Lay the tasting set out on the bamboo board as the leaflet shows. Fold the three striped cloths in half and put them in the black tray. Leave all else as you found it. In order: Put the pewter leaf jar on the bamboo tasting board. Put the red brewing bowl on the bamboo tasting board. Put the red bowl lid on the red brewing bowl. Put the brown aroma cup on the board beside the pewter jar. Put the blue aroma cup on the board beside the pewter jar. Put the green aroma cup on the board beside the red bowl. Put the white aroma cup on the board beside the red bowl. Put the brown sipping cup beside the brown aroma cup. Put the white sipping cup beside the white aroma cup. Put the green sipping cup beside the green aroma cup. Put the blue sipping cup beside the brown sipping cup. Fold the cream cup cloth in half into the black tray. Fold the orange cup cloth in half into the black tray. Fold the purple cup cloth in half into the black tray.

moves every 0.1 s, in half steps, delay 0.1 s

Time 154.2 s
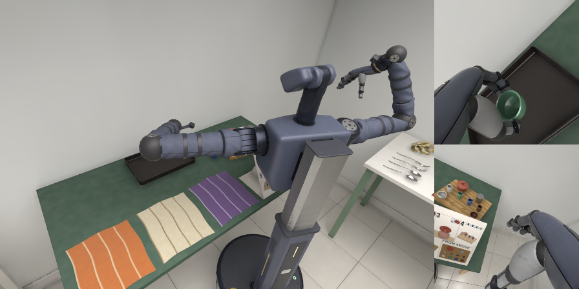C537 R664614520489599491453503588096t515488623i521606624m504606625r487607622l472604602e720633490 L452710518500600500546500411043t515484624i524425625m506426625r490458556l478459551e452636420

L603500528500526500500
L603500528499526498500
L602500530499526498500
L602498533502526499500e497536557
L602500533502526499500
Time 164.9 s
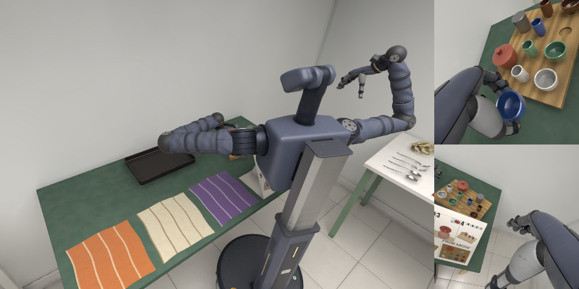C537 R663614520489599491453503588096t515488623i521606624m504606625r487607622l472604602e720633490 L524712545500600500469500405044t515484624i524425625m506425625r490458556l478458551e458663466

L591492535500506500500
L591496535500506500500
L593500534500506500500
L593502534502506499500e563512569
L590502534502506499500
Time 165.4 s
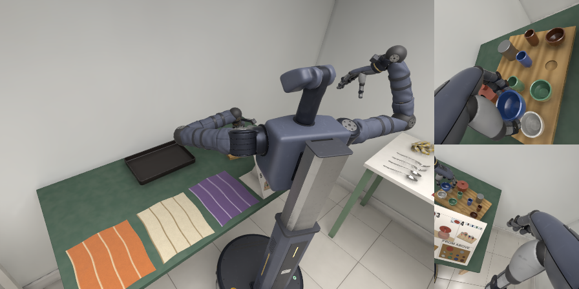C537 R663614520489599491453503588096t515488623i521606624m504606625r487607622l472604602e720633491 L548710555500600500463499407044t515484624i524425625m506425625r490457556l478458550e473669488

L590506534502506499500
L590514534500506500500
L580528530500506500500
L564546524
L541558514502502499500
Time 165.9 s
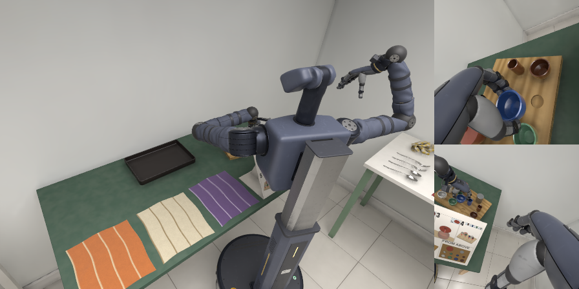C537 R664614520489599491453503588096t515488623i521606624m504606625r487607622l472604602e720633490 L573714565500600499458499409044t515484624i524425625m506425625r490457556l478458550e492672503

L515560504e517522496
L500550500
L496536498
L499522498
hold
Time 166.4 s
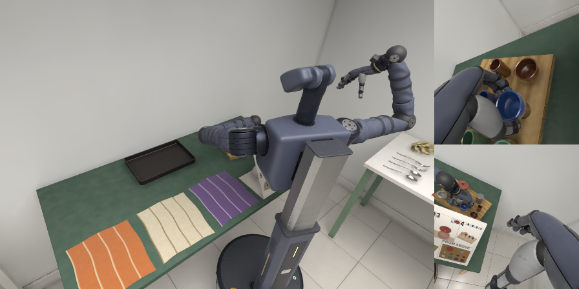C537 R663613520489599491453503588096t515488623i521606624m504606625r487607622l472604602e720633490 L578727566500600500457500410044t515484624i524425625m506425625r490457556l478458550e498678503

hold
hold
hold
L501504497
L502508496
L501510497i500505500
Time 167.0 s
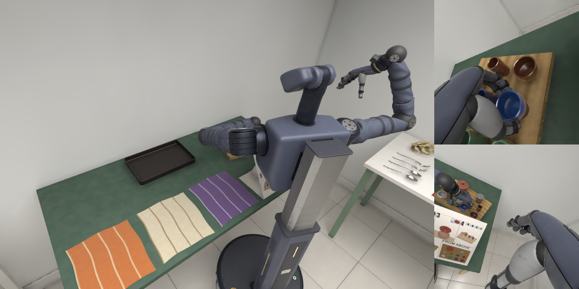C537 R664614520489599491453503588096t515488623i521606624m504606625r487607622l472604602e720633490 L578729566500600500457500410044t515484624i524425625m506425625r490457556l478458550e498679503

L499512498
L499512498
L500508500
L500504500
hold
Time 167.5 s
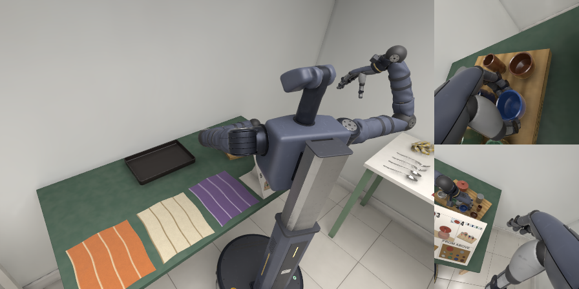C537 R664614520489599491453503588096t515488623i521606624m504606625r487607622l472604602e720633490 L578732566500600500457500410044t515483624i524424626m506425625r490457556l478458550e499680502

hold
hold
Lt501494499i500503499m500503499
Lt499500500i500501500m500501500
Lt500501500i500498500m500498500
Lt500502500i500497500m500497500
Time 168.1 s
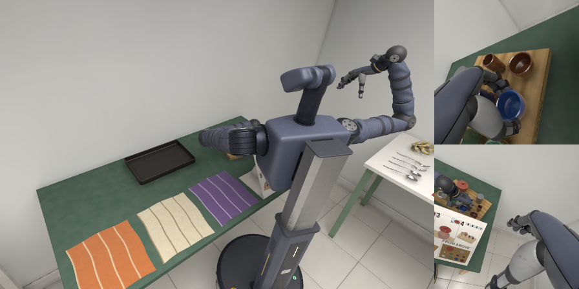C537 R664614520489599491453503588096t515488623i521606624m504606625r487607622l472604602e720633490 L578732566500600500457500410045t515484624i524424626m506425625r490457556l478458550e499680502

Lt500503500i500496500m500496500
L500500500t500507500i500492500m500492500r500501502l500501501
Lt500507500i500492500m500492500r500502506l501502505
Li499495500m500494500r500502506l500502504
Lr500500502l501501505
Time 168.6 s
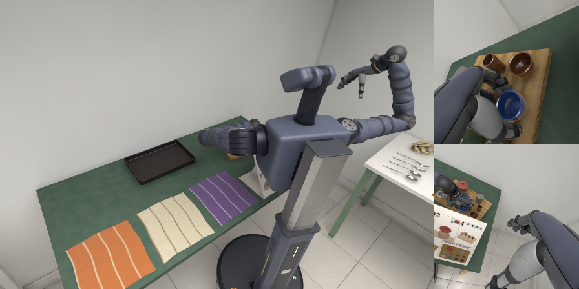C537 R664614520489599491453503588096t515488623i521606624m504606625r487607622l472604602e720633490 L578732566500600500457500410060t515491624i524415626m506416625r490459558l478459552e499680502

Lr500500504l501501504
Lr500500504l501501504
Lr500501504l500500502
Lr500500502l500500501
hold
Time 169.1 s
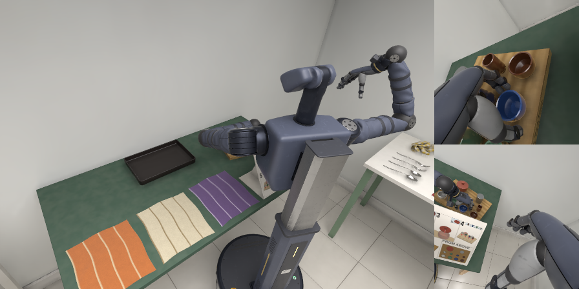C537 R664614520489599491453503588096t515488623i521606624m504606625r487607622l472604602e720633490 L578732566500600500457500410065t515493624i523414626m506414625r490460565l479461559e499680502

hold
L500486500
L500468500
L500450500
L497436499t500499500
L492418498
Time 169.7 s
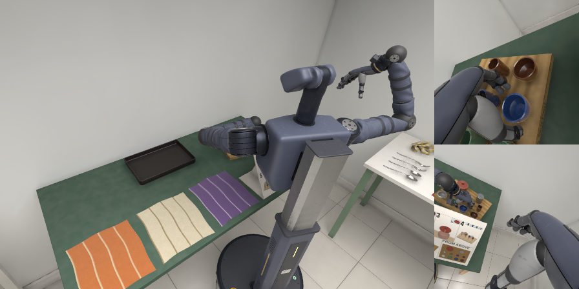C537 R664614520489599491453503588096t515488623i521606624m504606625r487607622l472604602e720633490 L578726566500600500457500410065t515493624i523414626m506414625r490460566l479461559e498678503

L481404496e478450514
L463406488498494501500e466448506
L449412481500488500500
L445414479500484500500
L441418477498482501500
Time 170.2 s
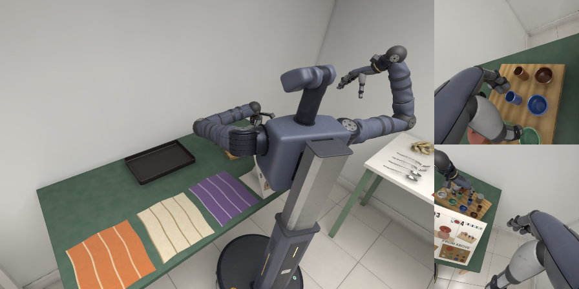C537 R664614520489599491453503588096t515488623i521606624m504606625r487607622l472604602e720633490 L571702564500600501461501408064t515493624i523414626m506414625r490460566l479461559e490667504

L434430470498482501500
L428440464500480500500
L423446460499478498500e446470462
L422446459497478499500e447466461
L423446460498478501500e452466460
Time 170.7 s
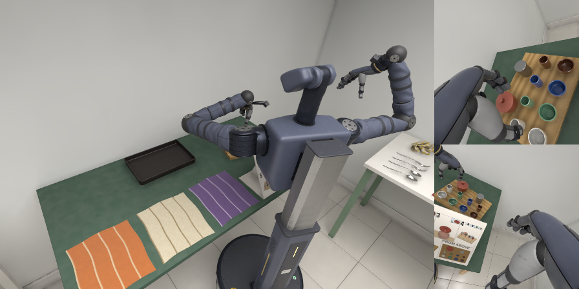C537 R664614520489599491453503588096t515488623i521606624m504606625r487607622l472604602e720633490 L553683555500600501479501402064t515493624i523414626m506414625r490460566l479461559e477658497

L423446460498478501500
L423448460498478501500
L423448460498478501500
L423446460500478500500
L424446462500478500500
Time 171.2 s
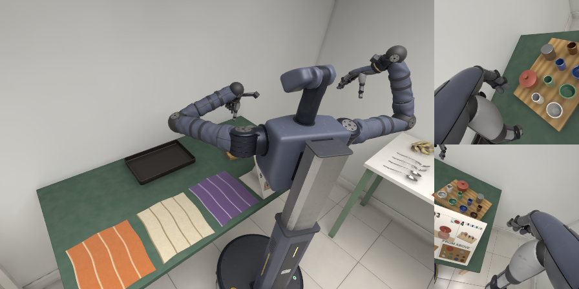C537 R664614520489599491453503588096t515488623i521606624m504606625r487607622l472604602e720633490 L531668544500600500500500400064t515493624i523414626m506414625r490460566l479461559e464649485

L433450468497482499500
L447456475497486499500
L469474487498492501500
hold
hold
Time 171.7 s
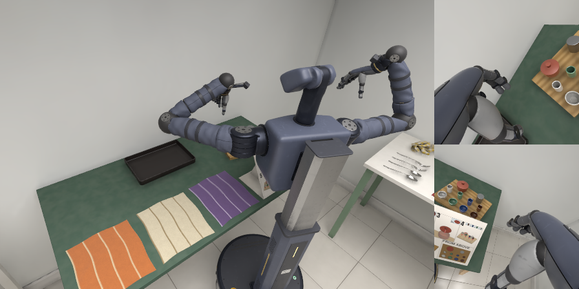C537 R663613520489599491453503588096t515488623i521606624m504606625r487607622l472604602e720633490 L516656536500600500515500401064t515493624i523414626m506414625r490460566l479461559e457643474

L501502502500500500500
L500500500
B499500495
B497500486
B494500474
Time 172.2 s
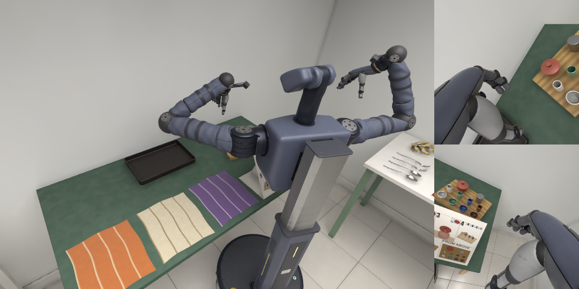C537 R664614520489599491453503588096t515488623i521606624m504606625r487607622l472604602e720633490 L516656536500600500514500401064t515493624i523414626m506414625r490460566l479461559e458643474

B492500463
R504500495 L505498497 B490501452
L504500499 B488501444
L503500501 B486501437
B484501430
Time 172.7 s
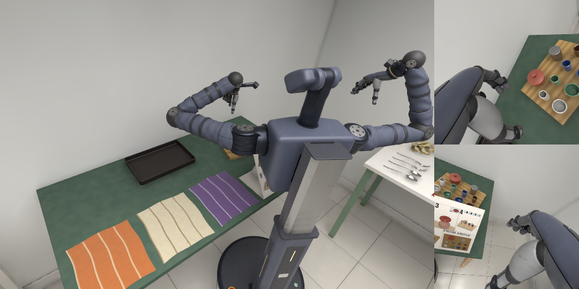C537 R676614504488599492466503594096t515488623i521606624m504606625r487607622l472604602e728633467 L532656541500600500501500400064t515493624i523414626m506414625r490460566l479461559e465643488

R501498497 B483501424
B482502419
B482502415
L502500499 B481502414
B481502416
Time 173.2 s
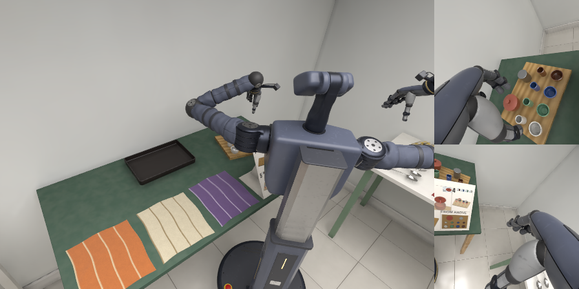C537 R692613469486599496493503600096t515488623i521606624m504606625r487607622l472604602e732633420 L564656544500600500474500404064t515493624i523414626m506414625r490460566l479461559e485643511

B481502417
B482502420
B483502425
L498500501 B485502432
B486502439
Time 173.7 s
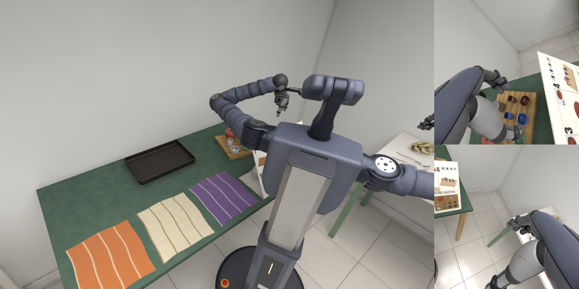C537 R699613429486599500522503597096t515488623i521606624m504606625r487607622l472604602e722633370 L598656538500600500447500415064t515493624i523414626m506414625r490460566l479461559e513643529

B487501447
B489501457
R498500501 L496500501 B492501466
B495501476
R501500504 B497501487
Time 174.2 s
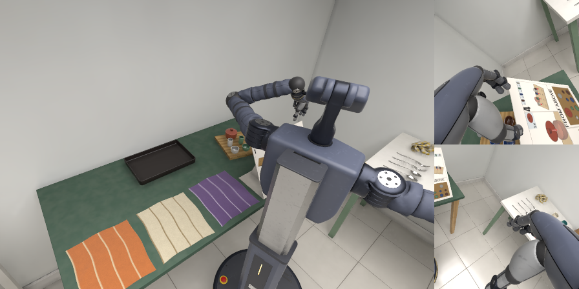C537 R696613402486599503540503592096t515488623i521606624m504606625r487607622l472604602e708633340 L617656528500600500432500427064t515493624i523414626m506414625r490460566l479461559e532643536

R502500506 B497501497
L499500503 B492501501
B482501502
B471501501
B462501501
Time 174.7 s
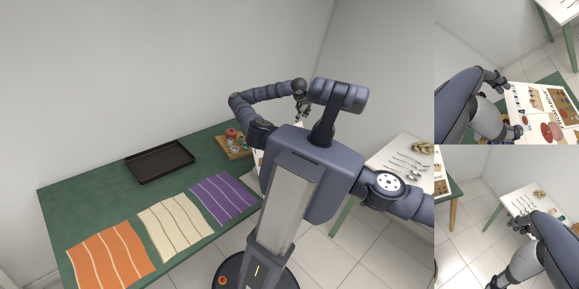C537 R694614398486599503542504591096t515488623i521606624m504606625r487607622l472604602e704633334 L618657525500600500430499429064t515493624i523414626m506414625r490460566l479461559e533643534

B454501502
B446500502
B440500502
B437500501
B435500500
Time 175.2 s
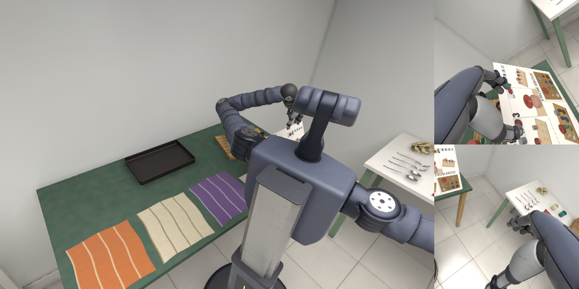C537 R677614377486599503542503591096t515488623i521606624m504606625r487607622l472604602e687633313 L601656504500600500430500429064t515493624i523414626m506414625r490460566l479461559e516643513

B433500500
B434500500
B438500500
B442500500
B448500500
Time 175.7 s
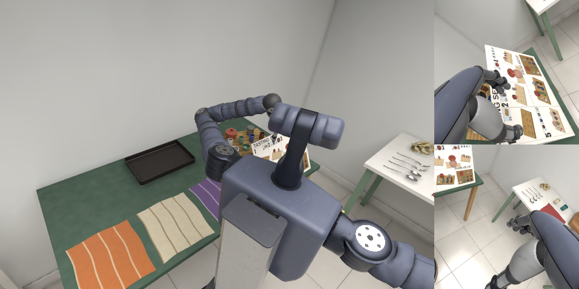C537 R654613348486599503542503591096t515488623i521606624m504606625r487607622l472604602e664633285 L578656476500600500430500429064t515493624i523414626m506414625r490460566l479461559e493643485

B456500500
B465501499
B475501499
B485500502
hold
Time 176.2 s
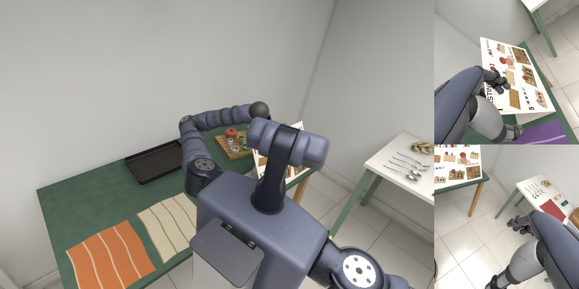C537 R639613330486599504543503590096t515488623i521606624m504606625r487607622l472604602e650633267 L564656458500600500429500429064t515493624i523414626m506414625r490460566l479461559e479643468

B499500505
B499500510
B498500519
B497500528
R496498501 L494498499 B496500537
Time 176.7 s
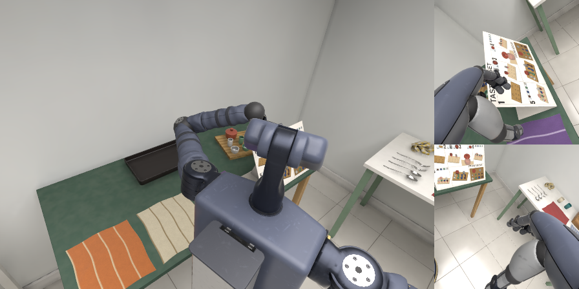C537 R639614334486599503539503592096t515488623i521606624m504606625r487607622l472604602e651633271 L558656459500600500432500426064t515493624i523414626m506414625r490460566l479461559e473643464

R498500504 B495500544
B495500551
B494500558
L497500499 B493500563
L496500498500498500500 B492500568
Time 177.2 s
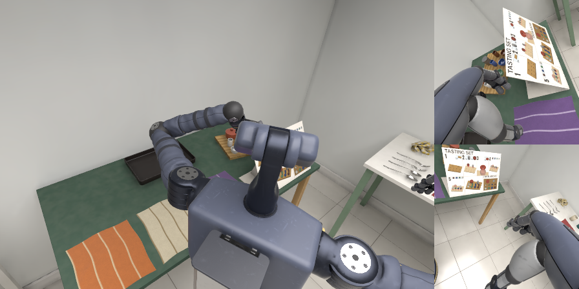C537 R636614351485599500522503597096t515488623i521606624m504606625r487607622l472604602e660633292 L535656460500600500446500416064t515493624i523414626m506414625r490460566l479461559e449643450

R497498499 B492500573
B491500577
B491500579
R500500500 B491500582
B491500584
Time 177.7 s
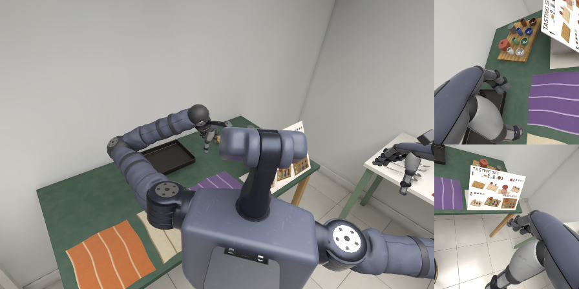C537 R625613377486599496495503600096t515488623i521606624m504606625r487607622l472604602e665633326 L498656453500600500473500404064t515493624i523414626m506414625r490460566l479461559e419643421

B490500584
B490500583
B491500582
B491500581
B491500577
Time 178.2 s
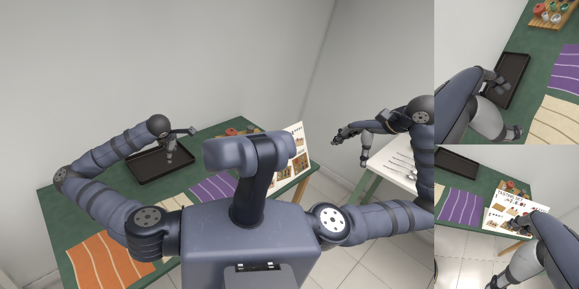C537 R606613401488599492464503593096t515488623i521606624m504606625r487607622l472604602e659633365 L461656434500600500503500400064t515493624i523414626m506414625r490460566l479461559e396643379

B492500573
B492500569
B492500564
R502500499 B493500558
B494500551
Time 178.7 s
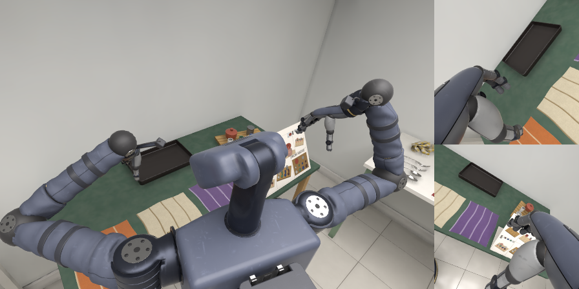C537 R584613415491599489441503580096t515488623i521606624m504606625r487607622l472604602e645633395 L436656409500600500530500405064t515493624i523414626m506414625r490460566l479461559e387643339

L501500502 B495500543
B496500536
R503500501 B497500528
L501500502 B497500519
R502500499 B498500511
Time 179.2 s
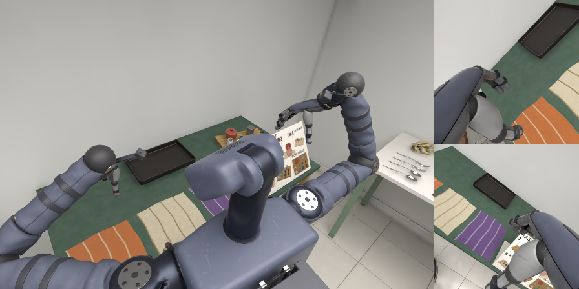C537 R570613421492599488429503570096t515488623i521606624m504606625r487607622l472604602e633633410 L424656392500600500545500410064t515493624i523414626m506414625r490460566l479461559e387643315

L503498501500502500500
hold
hold
hold
R502500499 L500500500
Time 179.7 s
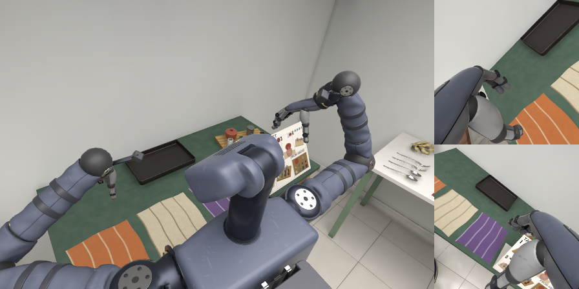C537 R568614422493599488427503569096t515488623i521606624m504606625r487607622l472604602e631633412 L423656389500600500546500411064t515493624i523414626m506414625r490460566l479461559e388643312

hold
hold
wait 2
Lt500501500i500498500
Lt500506501i499493501m500496501r500502507l501501503
Lt500513500i498488500m499489500r499495532l502503517
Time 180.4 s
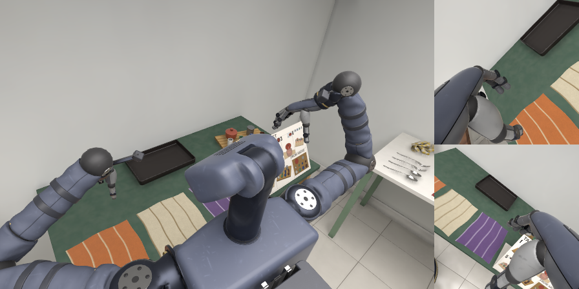C537 R568614422493599488427503569096t515488623i521606624m504606625r487607622l472604602e632633412 L423656390500600500545500411064t515493624i523413626m506414625r490460566l479461559e388643312

Lt501516499i498488499m498483500r496465553l498485542
Lt501513498i499488498m498485499r498442544l493451544
Lr499447520l492438523
Lr500468502l494455500
Lr500485499l500481494
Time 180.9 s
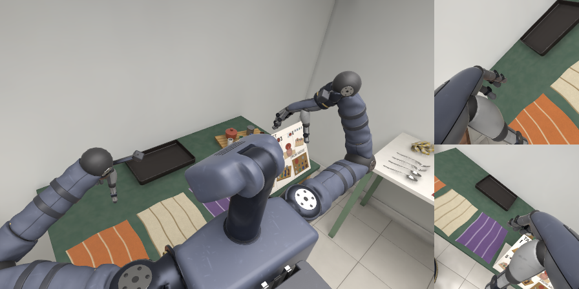C537 R568614422493599488427503569096t515488623i521606624m504606625r487607622l472604602e632633412 L423656390500600500545500411096t515511623i522395624m504395625r487409623l473418610e388643312

Lr500492499l500492496
Ll500495497
hold
hold
hold
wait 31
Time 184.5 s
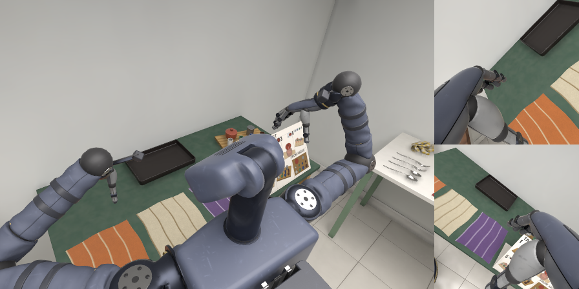C537 R568614422493599488427503569096t515488623i521606624m504606625r487607622l472604602e632633412 L423656390500600500545500411096t516512623i522394624m504394625r488393622l472398603e388643312

hold
hold
hold
Ll500498499
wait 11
R472530512500502500500t500505501i500496501m500495500r500495500l500497502 L505518504t499490501i499509501m500505500r500505500l500503502
R445560522502504499500t500512501i500488501m500488500r500488500l500491505 L512536507502500499500t499483501i499516501m500512500r500512500l500509505
R434572527503506501500t500512501i500486501m500488500r500488500 L514542510t500485501i500514501m500512500r500512500
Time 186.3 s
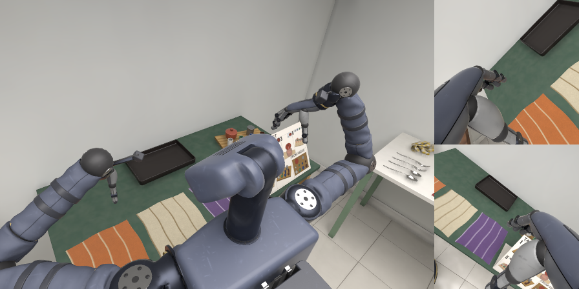C537 R566616423492599488428503569096t515489623i521604625m504605625r488605622l472604603e632633411 L424657390500600500545500411096t515510623i521397625m504395625r488395622l472397603e388644312

R434572527503506501500t500512500i500489500m500488500r500488500l501491504 L514542510501498497500t500488500i500512500m500512500r500511500l501509504
R434572527503506501500t500508500m500493500r500494500l501492503 L514542510i500505500m500511500r500511500l501509503
R434572527t500511500i500496500m500497500r500494500 L513542508i500504500m500505500r500505500l500505502
R433572526503504501500t500503500i500498500m500497500r500497500l500499501 L513542508502498499500t500498500i500501500m499500500r500504500l500504501
R433572526503506501500t500505500i500498500m500498500r500496500l500497500 L513542508t500500501i500501500m500502500l500502500
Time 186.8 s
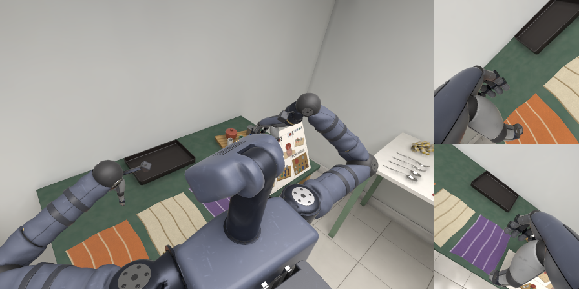C537 R548636430493599490431503572066t515507624i521588626m504589625r488589622l473590609e633635410 L428669393502600501546500411062t515491624i521414625m504414625r488413622l473411609e388650313

R433572526503506501500t501519498i500490499m500493499l500497500 L513542508501500497500t500501500
R433570526503506501500t500503500i500499500m500499500 L514542510501500497500
R434570527504506502500t500494500i500501500m500499500l499502499 L514540510
R434572527504506502500i500503500 L516542509502498499500
R433572526503506501500m500499500e456520546 L514542507t500499500
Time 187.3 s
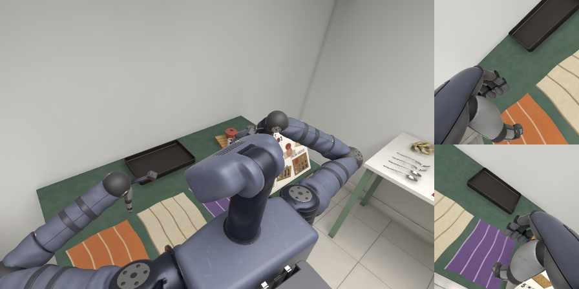C537 R530655438492599492435501576055t515515624i521584625m504585625r488585622l473583611e625637420 L431681395503600501547500412061t515491624i521415625m504415625r488415622l473413609e390656315

R435572525e450522543 L513542508501500497500
R442576510e457522533 L515546512502498496500
R449580496e465530526 L518550512
R454582490501498502500e464534522 L521550510502498499500
R453582488 L522552512502498499500
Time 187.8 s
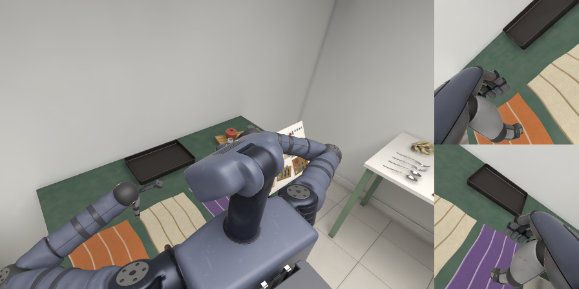C537 R514676442492599493437501578060t515509624i521584625m504585625r488585622l473583611e613644430 L435693398505600503549500413060t515491624i521415625m504416625r488415622l472413609e392663316

R452580489501498502500 L519552514502498499500
R453582491 L519552514501496497500e511524512
R454582490501498502500 L519552511
R456582488 L519550511502498499500
R456582488500498500500 L519550511503498498500
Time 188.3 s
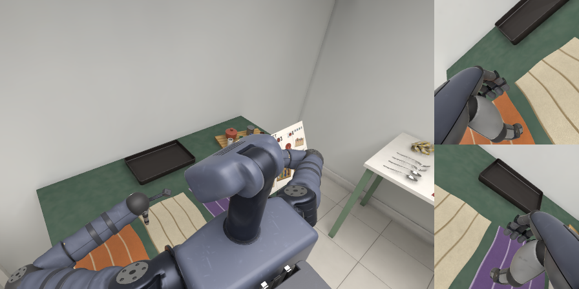C537 R501699439492599493435500576060t515509624i521584625m504584625r488585622l473583611e601656435 L441708402507600504551500414060t515491624i521415625m504416625r488415622l472413609e395671320

R454582490502496499500 L521550513502498496500
R453580488 L519552514501496497500
R457580490500498500500 L518554512
R474580493 L512564507
R493576497 L506570501e512524489
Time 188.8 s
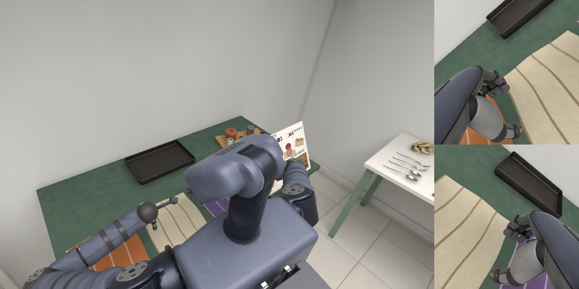C537 R488722436493599493433501574060t515509624i521584625m504584625r488585622l473583611e588669436 L447722405509599505553499415060t515491624i521415625m504416625r488415622l473413609e400680322

R502562499501500502500 L501562497e508518487
R502546499 L499546498e506514491
R500524500 L500524500
hold
hold
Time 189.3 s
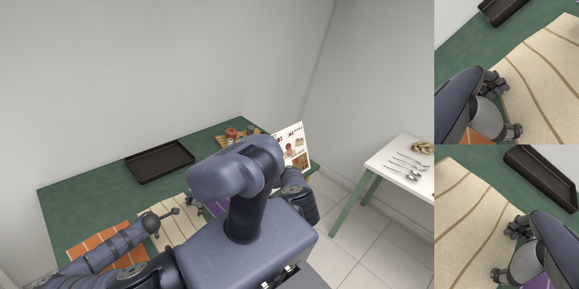C537 R488737435492599493433500574060t515509624i521584625m504584625r488585622l473583611e587676434 L447737405509599505553499415060t515491624i521415625m504416625r488415622l472413609e403685320

hold
hold
R500510500503500501500 L500510500502500503500
R500518500504500499500 L500520500503500505500
R501518497 L502520499
R502514499 L500514500
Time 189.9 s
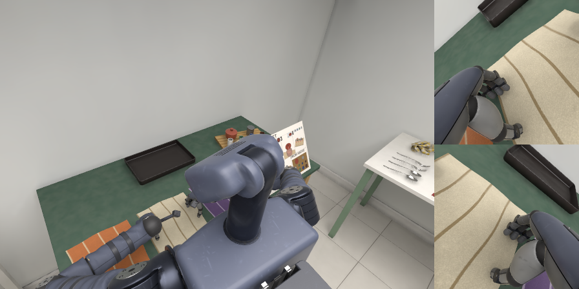C537 R487739436492600495433499574060t515509624i521584625m504584625r488585622l473583611e587677433 L447739405507600506553502415060t515491624i521415625m504416625r488415622l472413609e404686320

R500510500 L500508500
R500506500 L500504500
L500504500
R501504502500500500500
hold
Rm500501501
Rt500505500i500496500m500496501r500496500 Lt500496500i500504500m500504500r500504500l500504500
Rt500506500i500495500r500495500l499503498 Lt500495500i500505500m500505500r500505500l500505500
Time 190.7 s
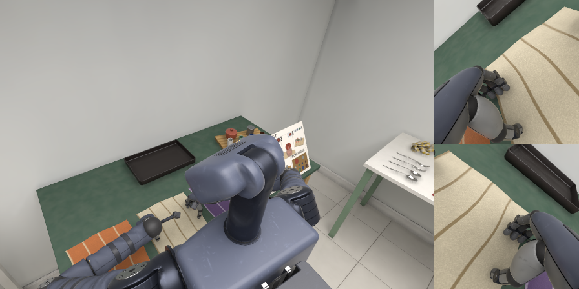C537 R487740435492600495433498574060t515509624i521584625m504584625r488585622l473583611e587678433 L447740405507600506553502415060t515491624i521415625m504416625r488415622l472413609e404686319

Ri500495500m500495500r500495500l499503498 Li500505500r500505500l500505500
R502506499t500505500i500495500m500495500r500495500l499503498 Lt500495500i500505500m500505500r500505500l500505500
Ri500495500m500495500r500495500l499503498 Li500505500m500505500r500505500l500505500
Ri500495500m500499500r500495500l499503498 Lt500495500i500505500m500505500r500505500l500505500
Rt500504500i500495500r500495500l499508498 Lt500499500i500505500m500505500r500505500l500505500
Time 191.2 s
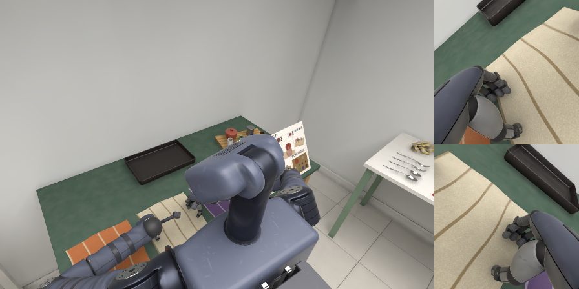C537 R487740436492600496433497574050t515514624i521577625m504582626r488577622l473583611e587678433 L447740405507600506553502415053t515490624i521423625m504421625r488422622l472422609e404686319

Rt500504500i500495500r500495500 Li500505500m500505500r500505500l500505500
Rt500505500i500495500m500499500r500495500 Li500505500m500505500r500505500l500505500
Ri500495500m500499500r500495500 Li500505500m500505500r500505500l500505500
Rt500505500i500495500r500495500 Li500505500m500505500r500505500l500505500
Rt500505500i500495500m500499500r500495500 Li500505500m500506500r500505500l500505500
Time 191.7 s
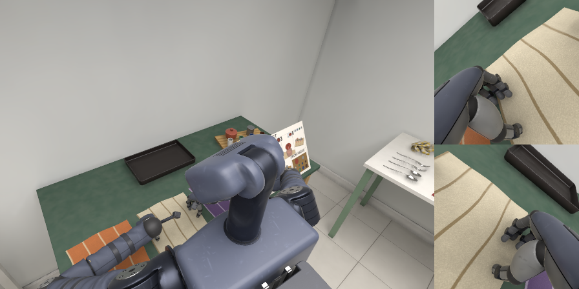C537 R487740435492600496433498574045t515516625i521569625m504584625r488569622l472590609e587678433 L447740405507600507553502415047t515490624i521431626m504425626r488430622l472430609e404686319

Ri500495500r500495500 Li500506500r500505500l500505500
Rt500506500i500495500r500495500 Li500506500m500502499r500505500l500505500
Ri500495500r500495500 Li500506500r500505500l500505500
Rt500502500i500495500m500499500r500495500 Li500506500r500506500l500505500
Ri500495500r500495500 Li500506500r500506500l500505500
